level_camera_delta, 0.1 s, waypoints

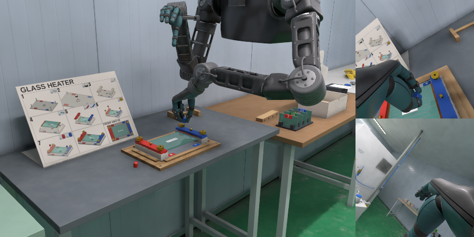R -19 97 1233, -11 70 -70, -9 -71 -70, 96, tips 15 -12 123, 21 106 124, 4 106 125, -13 107 122. L 24 434 1316, 0 100 0, 83 0 -56, 8, tips 16 -35 125, 25 -58 126, 7 -58 125, -10 -42 57. Base. Camera 546, 0 31 95, 100 0 0

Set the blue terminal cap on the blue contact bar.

R500499500500501500500 L525514530501517500492t502492498i499506498m500503499r500500501 B500500500
